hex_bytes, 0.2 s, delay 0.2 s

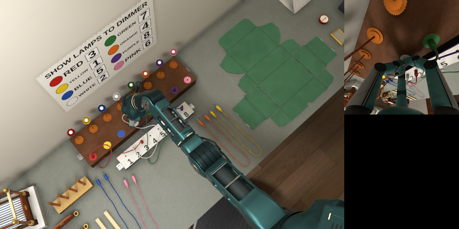R -161 1356 397, -17 97 -19, 80 2 -60, 3, tips 0 -4 151, 15 9 150, -7 4 152. Base. Camera 2211, 0 96 30, 100 0 0

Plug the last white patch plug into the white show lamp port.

7F17FF7D1800800800BBD800800800800800800800800800800800800
